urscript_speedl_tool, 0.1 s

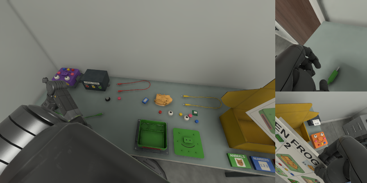R 515 93 6, -20 97 -11, 85 23 48, 0, tips 15 41 124, 21 53 125, 3 52 124, -12 50 123, -27 51 108. L -525 627 330, -16 98 14, 65 0 76, 15, tips 17 -26 107, 18 -68 108, 7 -44 74, -10 -40 66, -21 -39 59. Base. Head 30 52. Camera 664, 0 79 62, 100 0 0

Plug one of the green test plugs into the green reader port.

speedl(in_tool([0.000, 0.000, 0.000, 0.00, 0.00, 0.00]), a=5) # right
rq_move(255) # right
set_thumb([0.000, 0.000, 0.000]) # right
set_index([0.000, 0.000, 0.000]) # right
set_middle([0.000, 0.000, 0.000]) # right
set_ring([0.000, 0.000, 0.000]) # right
set_little([0.000, 0.000, 0.000]) # right
speedl(in_tool([0.020, 0.005, 0.097, -0.02, 0.01, 0.04]), a=5) # left
rq_move(215) # left
set_thumb([0.000, 0.000, 0.000]) # left
set_index([0.000, 0.000, 0.000]) # left
set_middle([0.000, 0.000, 0.000]) # left
set_ring([0.000, 0.000, 0.000]) # left
set_little([0.000, 0.000, 0.000]) # left
set_base([0.000, 0.000, 0.00])
set_head([0.00, 0.00])
